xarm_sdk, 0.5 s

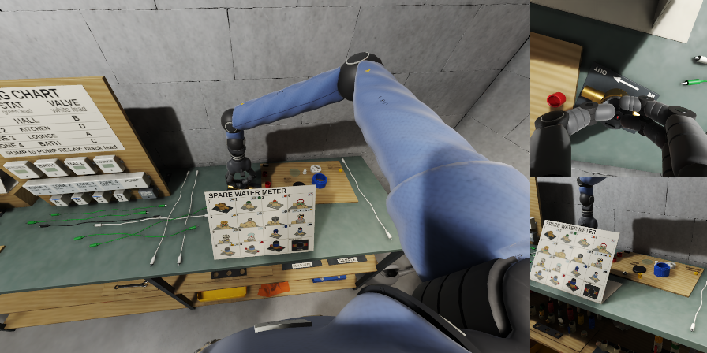R 786 -88 89, 0 0 -100, 3 100 0, 6, tips 0 -17 158, 15 10 159, -15 14 160. Base. Head -16 46. Camera 136 -28 816, 66 -19 -72, -28 -96 0
arm.set_servo_cartesian([786.3, -88.2, 88.5, 179.8, 0.1, 178.2])
arm.set_gripper_position(34)
arm.move_thumb(0.0, -16.7, 158.2)
arm.move_index(15.2, 9.9, 158.8)
arm.move_middle(-15.2, 13.9, 159.8)
base.move(0.0, 0.0, 0.0)
head.move(-16.0, 46.0)

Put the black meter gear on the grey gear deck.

arm.set_servo_cartesian([785.8, -86.7, 75.2, 179.8, 0.1, 178.2])
arm.set_gripper_position(23)
arm.move_thumb(0.0, -16.0, 158.0)
arm.move_index(15.2, 10.6, 159.2)
arm.move_middle(-15.2, 12.6, 159.3)
base.move(0.0, 0.1, 0.0)
head.move(-15.9, 46.0)
